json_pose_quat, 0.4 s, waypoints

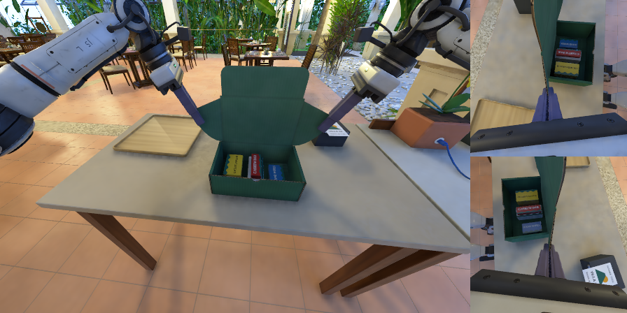R 590 -186 175, 11 38 -92, 97 -26 1, 2. L 579 184 175, 13 -37 -92, -95 -32 -1, 2. Base. Head 8 40. Camera 154 12 399, 76 11 -64, 14 -99 0
{"right": {"position": [0.590, -0.186, 0.175], "rotation": [0.119, -0.776, -0.598, -0.162], "gripper": 0.002}, "left": {"position": [0.579, 0.184, 0.175], "rotation": [0.114, 0.794, -0.573, 0.166], "gripper": 0.002}, "base": [0.000, 0.000, 0.000], "head": [0.140, 0.698]}

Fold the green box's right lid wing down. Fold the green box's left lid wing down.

{"right": {"position": [0.571, -0.177, 0.175], "rotation": [0.097, -0.858, -0.473, -0.173], "gripper": 0.000}, "left": {"position": [0.560, 0.174, 0.175], "rotation": [0.092, 0.873, -0.445, 0.178], "gripper": 0.000}}
